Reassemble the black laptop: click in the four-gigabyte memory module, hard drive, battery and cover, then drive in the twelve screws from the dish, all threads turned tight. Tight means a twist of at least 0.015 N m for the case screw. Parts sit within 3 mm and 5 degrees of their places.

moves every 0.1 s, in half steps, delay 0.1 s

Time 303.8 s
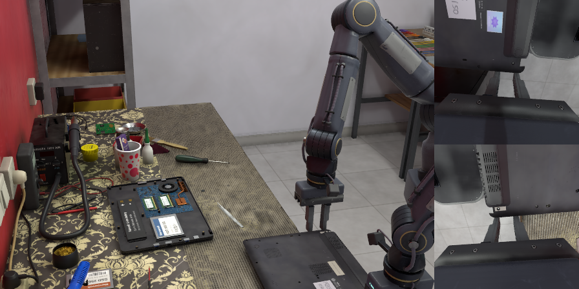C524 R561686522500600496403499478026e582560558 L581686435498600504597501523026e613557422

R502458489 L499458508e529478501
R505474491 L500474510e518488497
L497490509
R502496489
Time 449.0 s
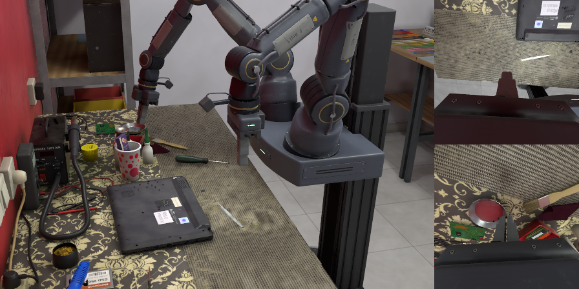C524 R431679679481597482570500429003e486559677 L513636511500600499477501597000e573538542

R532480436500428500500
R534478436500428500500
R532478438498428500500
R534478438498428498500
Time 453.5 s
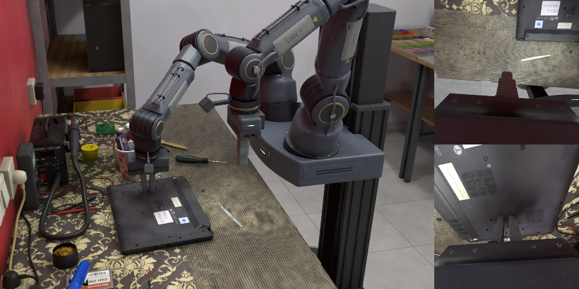C524 R450685568494597525403500477009e486594615 L513636510500600499477501597000e573538542

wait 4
R501498504
hold
R501498504
hold
hold
R500486502
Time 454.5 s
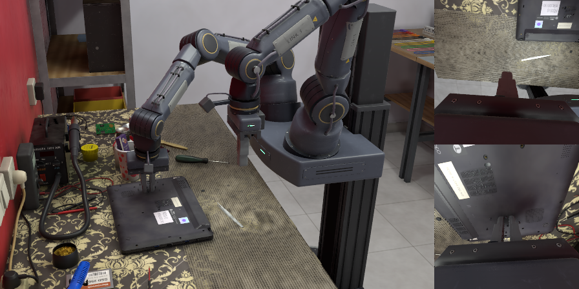C524 R450685568494597525403500477009e486593616 L513636510500600499477501597000e573538542

R503474508
R511462531
R518454560502502502500
R526448581504504501500
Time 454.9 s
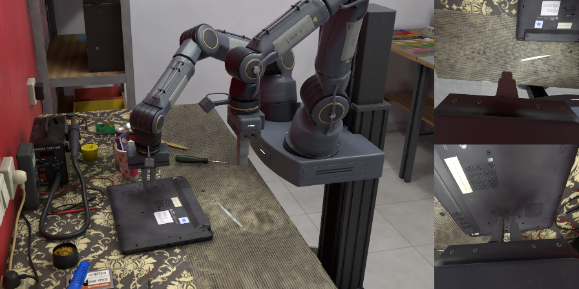C524 R451680573494596526403500477009e486584621 L513637510500600500477500597000e573538542

R533448590506504501500
R532452596508504501500
R527454603511504502500e511434565
R520460606511504502500
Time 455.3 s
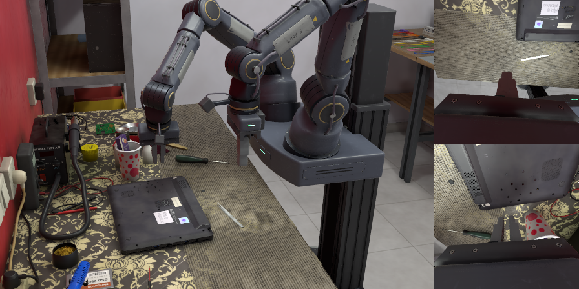C524 R457670589493595529402500479009e488570631 L513636510500600500477500597000e573538542

R513466605508504501500
R506470609510506500500
R498476610510506500500
R490484609510504500500
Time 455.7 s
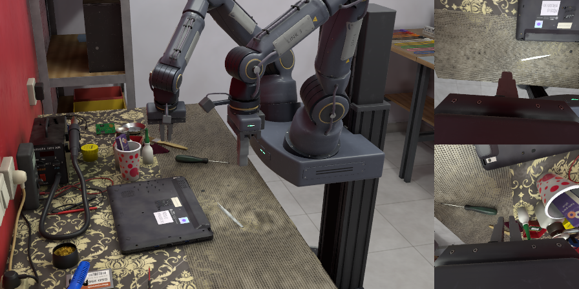C524 R460662615493593537401500483009e492557648 L513636511500600500477500597000e573538542

R482490612511504502500
R476498609511506502500
R469504605510506500500
R458512602510504500500
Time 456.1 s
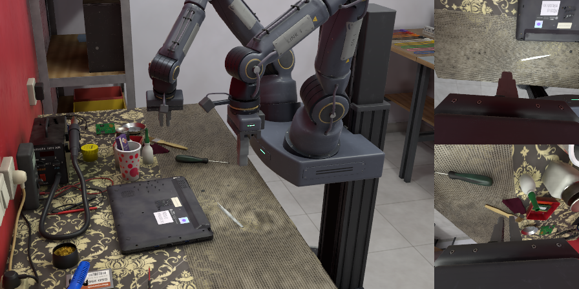C524 R455661638494590544401500487009e492554659 L513636510500600500477500597000e573538542

R453518597511504502500
R446526592511504502500
R442532589509504503500
R436536581508504501500
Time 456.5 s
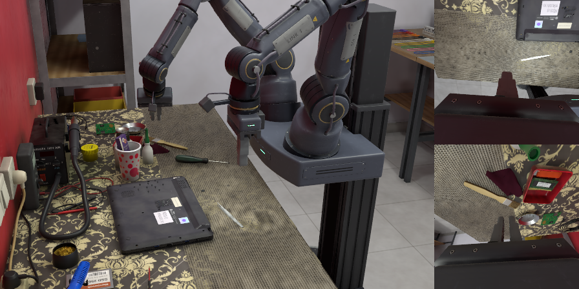C524 R446665657495586550401500490009e489556663 L513636511500600499477501597000e573538542

R434538576508504501500
R430544568509504503500
R433548558507504503500
R446554541504502501500
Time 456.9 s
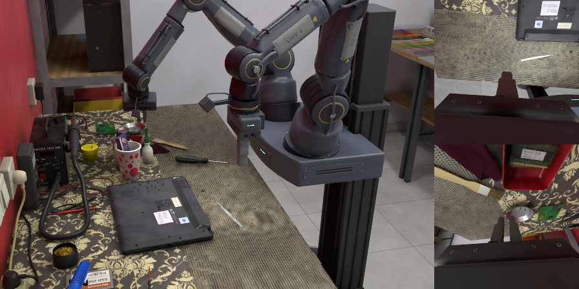C524 R430675675496583556400500493009e477570665 L513636511500600499477501597000e573538542

R465552524
R486530511
R496508503500500502500
hold
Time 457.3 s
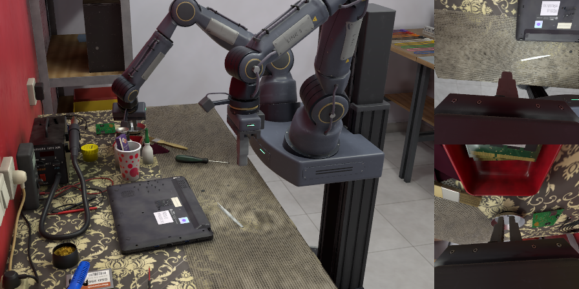C524 R423684680497582557400500494009e473577665 L513636511500600499477501597000e573538542

hold
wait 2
R502500500
R502500498
hold
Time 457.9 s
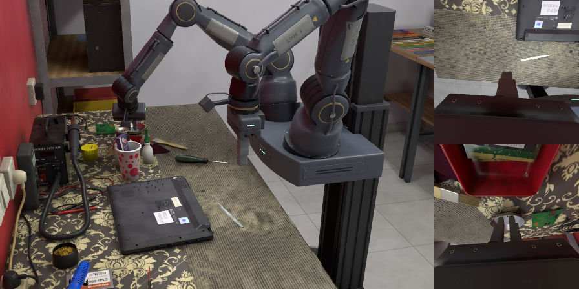C524 R423684679496582557400500494009e473577665 L513636511500600499477501597000e573538542

R502498500
hold
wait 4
R500498514
R496498527
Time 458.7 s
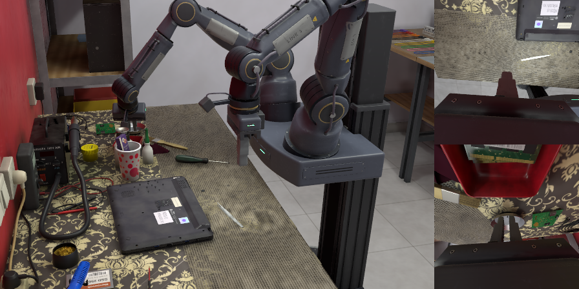C524 R423684679496582557400500494009e473577665 L513636511500600499477501597000e573538542

R497500531
R498500527
R499504516
R501508506
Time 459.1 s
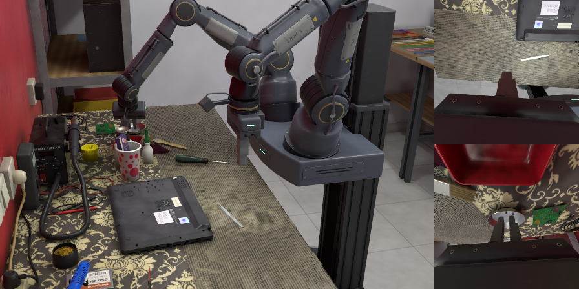C524 R422684685496582557400500494009e473577668 L513636511500600499477501597000e573538542

R502512500
R502512500
R500508500
R500506502
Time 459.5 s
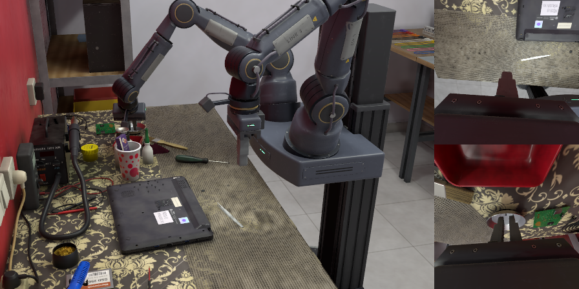C524 R422687685496582557400500494009e472579667 L513636511500600499477501597000e573538542

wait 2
R502498500
hold
R502498500500500500490
hold
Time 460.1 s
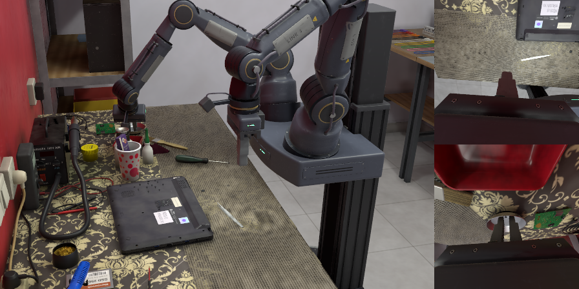C524 R422687685496582557400500494009e472579667 L513636511500600499477501597000e573538542

hold
hold
hold
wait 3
R502488502
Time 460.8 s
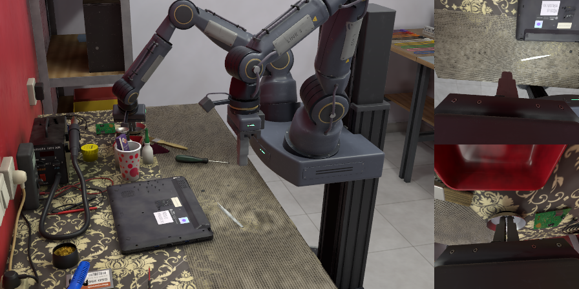C524 R422687685496582557400500494003e472579667 L513636511500600499477501597000e573538542

R504474497
R517456481500498500500
R534444462
R552440447500496500500
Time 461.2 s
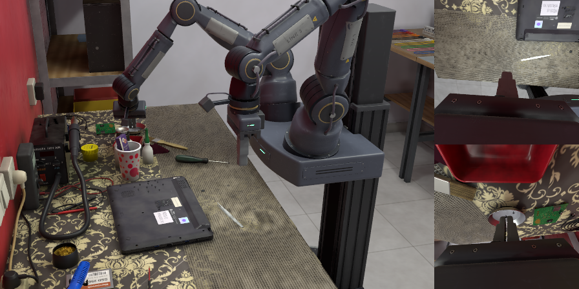C524 R424681682496582557400500493003e476572666 L513636511500600499477501597000e573538542

R563444441500494500500
R566448432500492500500
R563454427502492498500
R560460421502492498500
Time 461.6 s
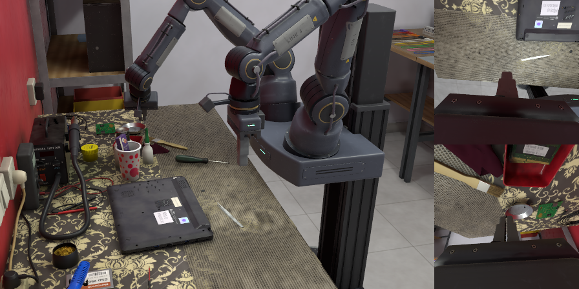C524 R437669669493582557401499488003e485560662 L513636511500600499477501597000e573538542

R557466416500490500500
R555472414500490500500e524482472
R550478411500492498500
R547486405500492498500
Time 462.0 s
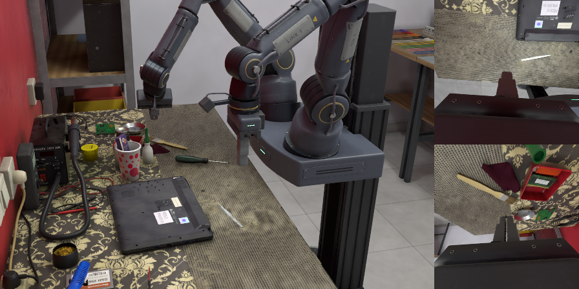C524 R447663653489582557402499482003e490556657 L513636511500600499477501597000e573538542

R543494402500490500500
R536502401500490500500
R528508400500490500500
R524516399498490500500
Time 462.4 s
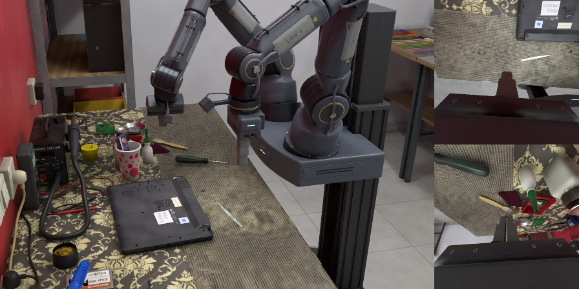C524 R457661629485582556403500474003e493559642 L513636510500600499477501597000e573538542

R520520399498490500500
R514528400498490500500
R510534399500490500500
R502540402500492500500
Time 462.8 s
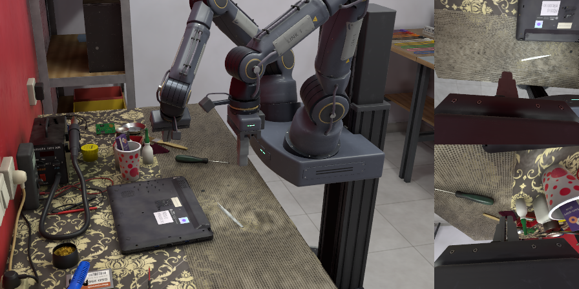C524 R460667606481582554406500467003e493568627 L513636510500600499477501597000e573538542

R498544405498492500500
R495550408498492500500
R492550416498492500500
R500542425
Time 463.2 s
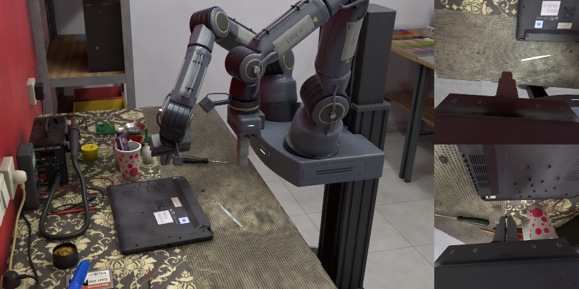C524 R460677585479582554408501462003e494584612 L513636510500600499477501597000e573538542

R508530438
R508518464
R503514491
R498512502
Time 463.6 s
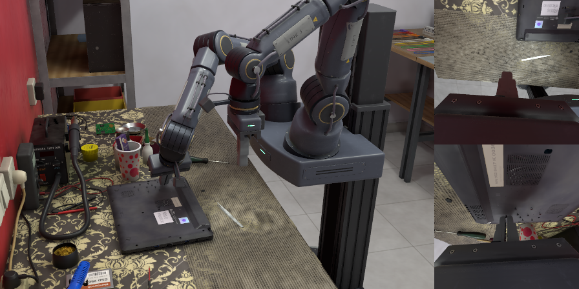C524 R460683574478582553408500461003e497593606 L513636510500600499477501597000e573538542

R500510502
hold
R502502502500498500500
hold
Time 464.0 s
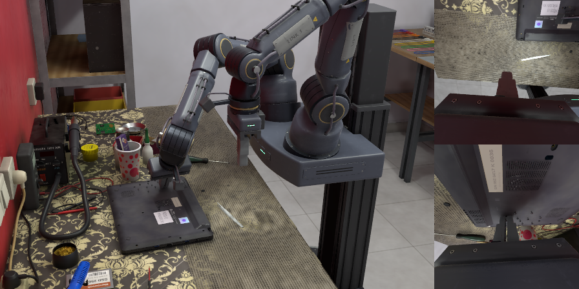C524 R460684574477582553408500461003e497594605 L513636511500600499477501597000e573538542

hold
R502500502500500500510
R502500502500500500507
hold
hold
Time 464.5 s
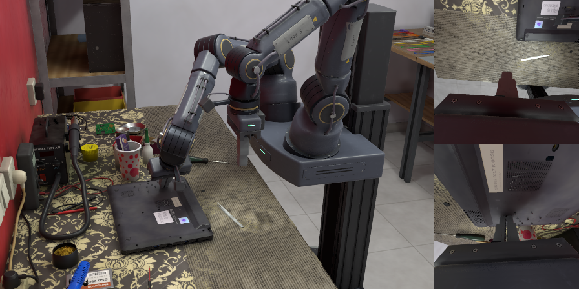C524 R460684574477581553408500460003e497594605 L513637510500600500477501597000e573538542

hold
hold
hold
hold
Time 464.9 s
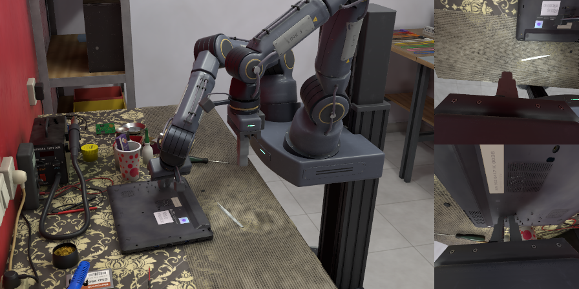C524 R460685574477582553408500460009e497594605 L513636510500600499477501597000e573538542

hold
hold
R501498504
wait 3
R500486502
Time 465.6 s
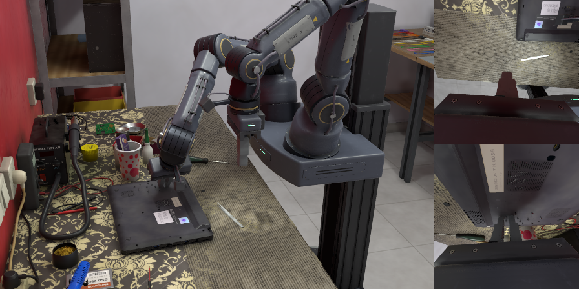C524 R460685575477582553408500460009e497594605 L513636510500600499477501597000e573538542

R501474508498502500500
R503460532498506500500
R504452558498510498500
R505446580495516497500
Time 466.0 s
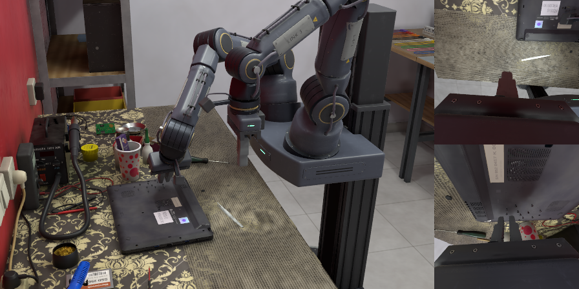C524 R460679579478582553407500462009e495585611 L513637510500600500477500597000e573538542

R509446592493520497500
R508452596491524497500
R502458597491526497500e482436586
R497462602491526497500e484446588
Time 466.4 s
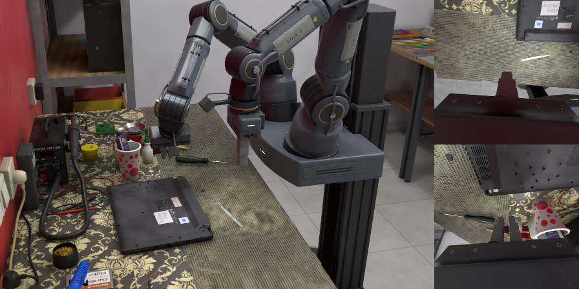C524 R462668598488585551403500477009e492568628 L513636510500600500477500597000e573538542

R492468601494526499500e490452585
R488474599492528499500
R482480602492528499500
R476486601492528499500
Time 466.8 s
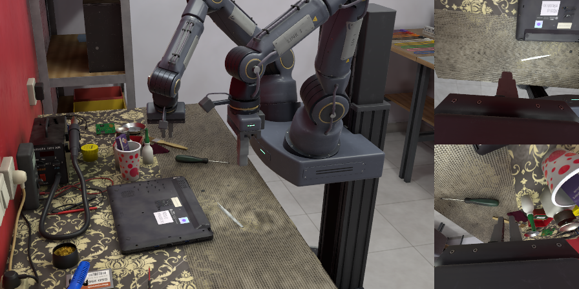C524 R459662620499589546400500497009e490559647 L513636510500600500477500597000e573537542

R472492598492528499500
R466500599490528502500
R463506595490528502500
R457512592492528501500
